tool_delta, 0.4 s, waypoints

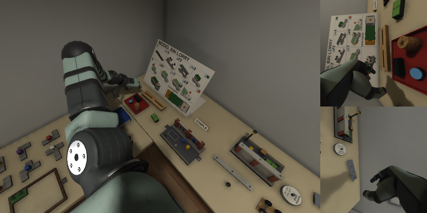R 579 460 -107, 43 88 -19, 42 -1 91, 15, tips 13 20 105, 13 59 105, 5 36 63, -9 34 55. L -156 640 626, -7 88 46, -98 1 -17, 28, tips 13 -11 104, 13 -68 105, 5 -37 63, -8 -34 55. Base. Head 50 53. Camera 1571, 0 80 60, 100 0 0

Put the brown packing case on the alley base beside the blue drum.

R500500500500500500499t500500500i500499500m500500500r500500500 L459537533475499454501t500500500i500500500m500500500r500500501 B500500500 E499500
